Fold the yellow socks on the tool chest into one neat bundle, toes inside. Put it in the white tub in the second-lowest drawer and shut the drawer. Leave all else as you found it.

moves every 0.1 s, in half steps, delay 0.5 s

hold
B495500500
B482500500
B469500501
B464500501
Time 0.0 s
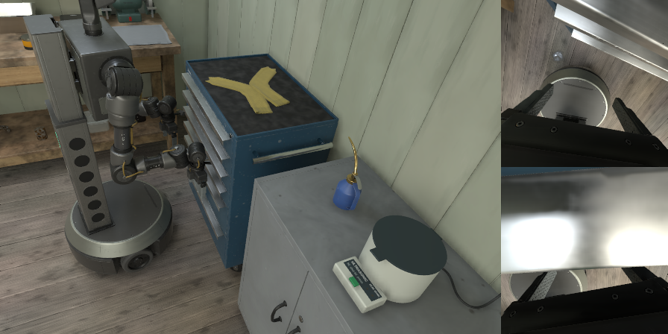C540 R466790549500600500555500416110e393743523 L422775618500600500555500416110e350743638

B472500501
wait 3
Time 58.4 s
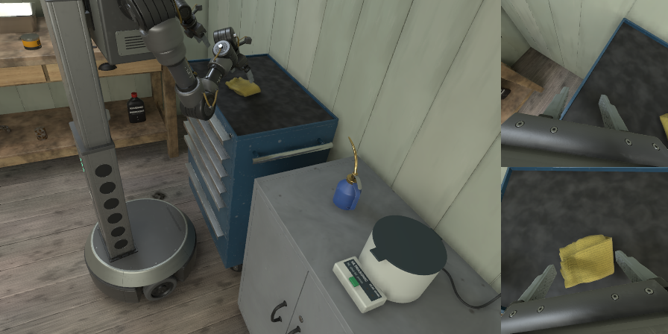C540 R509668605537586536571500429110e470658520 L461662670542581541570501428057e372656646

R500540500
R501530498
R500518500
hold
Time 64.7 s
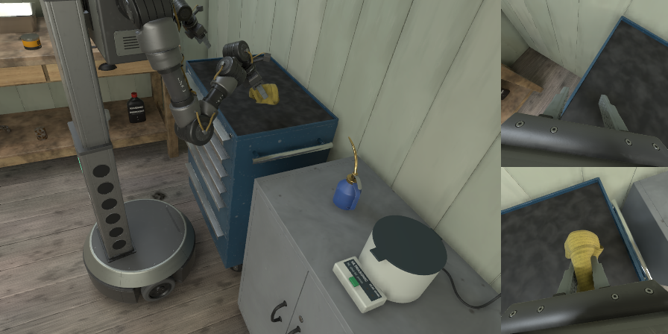C540 R530663553555581518532500405023e469662486 L462663668542581540568501427057e372656645

R503500505 B461502451
L503504503 B473501467
R505502503 L503504505 B486501485
R507504506 B493500503
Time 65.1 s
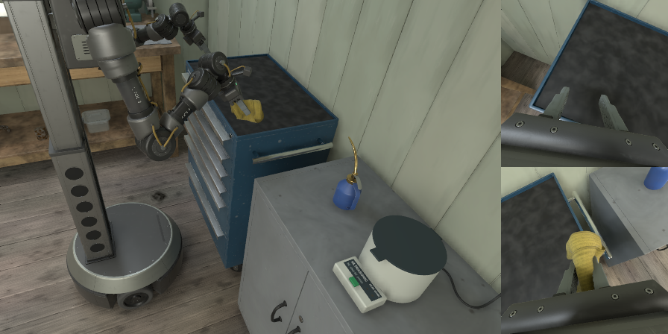C540 R509662513558581508513500401023e431662459 L465661639550581531552501415057e374656636

B489500521
L501502504 B479500539
R491494502 L489496502 B469499554
R485490500 L482492499 B462498566
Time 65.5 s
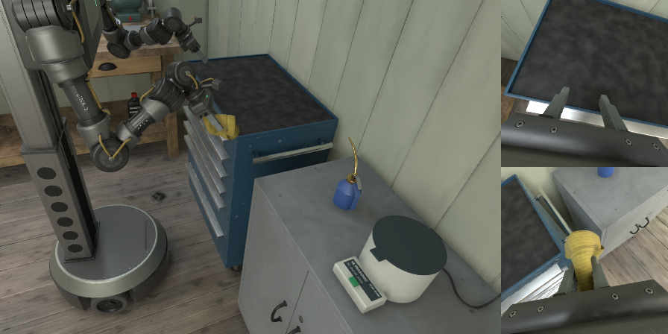C540 R492662493559581500500500400023e413662451 L464661623554581525541501409057e374656632

B458498571
B458498570
B461498567
R507504499500498500500 B466498560
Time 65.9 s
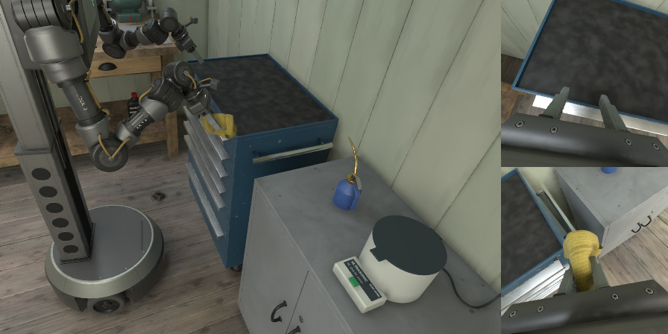C540 R490663498558582502504500400023e411662452 L457663627552581527545501411057e363656631

B473499546
B482499530
R503502499 L504502500
R507504497 L510502499
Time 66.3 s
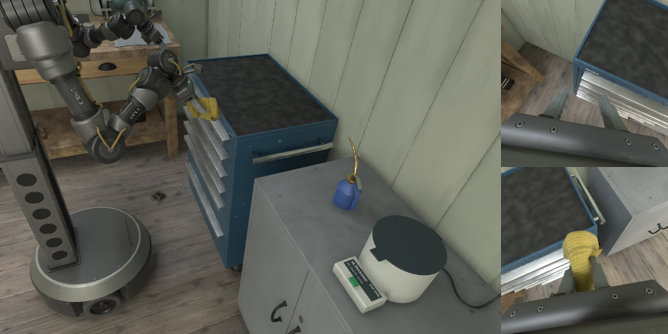C540 R474662520557581513523500403023e409662459 L416662640547581536561500421057e326656625

R510504500
hold
hold
hold
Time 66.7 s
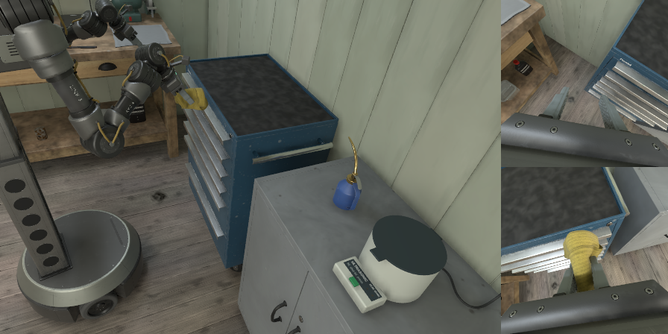C540 R462662533555581522537500407023e406662464 L387662644541581543572500430057e300656617

hold
hold
hold
hold
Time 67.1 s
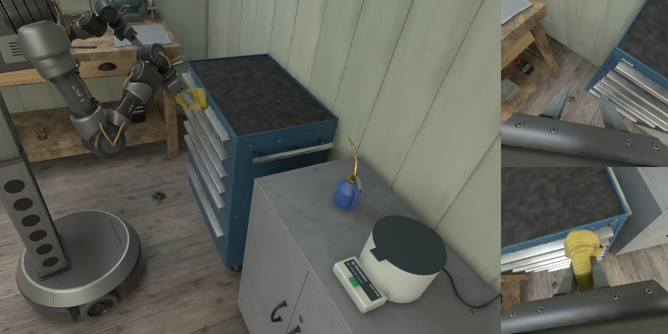C540 R463663534554581522537500407023e405662464 L389662644540581543572501431057e300656617

R498504499e500506500 L498506499e500506500
R497512501e500514500 L498512499e500514500
R500522500e500522500 L498522499e500522500
R502528501e499530502 L502528501e500528500
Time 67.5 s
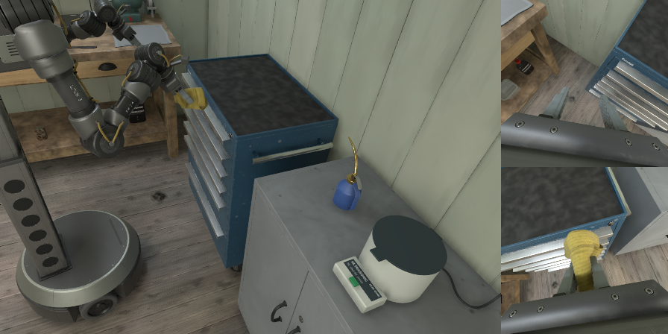C540 R462662533555581522537500407023e405662464 L388662644541581543572501431057e300656617

R500536500e499538502 L502536501e500536500
R498542499e499544502 L500542500e500544500
R498548499e498548499 L498548499e498548499
R500554500e501548496 L498554499e497548498
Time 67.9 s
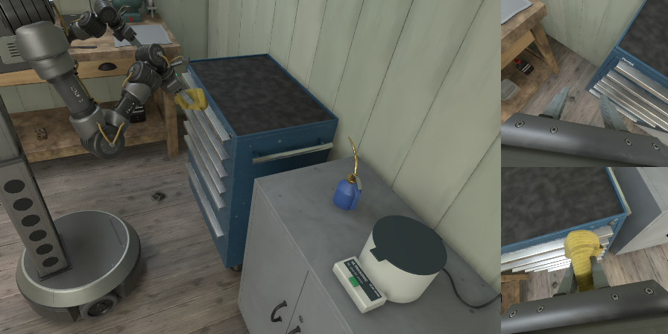C540 R462663533555581522537500407023e406663464 L388663644541581543572501431057e300657617

R500558500e500548493 L500558500e496550495
R500556500e499548494 L500556500e498550496
R500548500e497548501 L500548500e500548500
R499548502e499548502 L500546500e500546500
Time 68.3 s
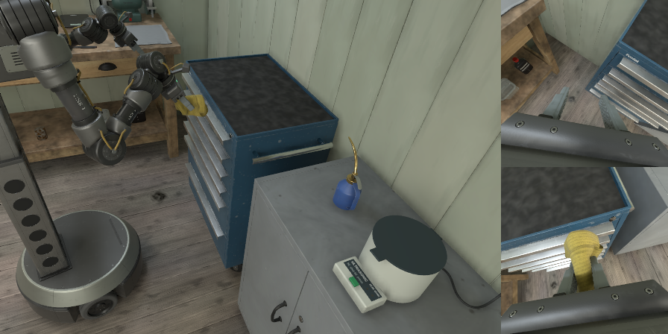C540 R463671533555581522537500407023e405672464 L388671644540581543572501431057e300666617

R499546502e499546502 L500546500e500546500
R500544500e499546502 L500546500e500546500
R500544500e499546502 L500546500e500546500
R500544500e499546502 L500542500e502546501
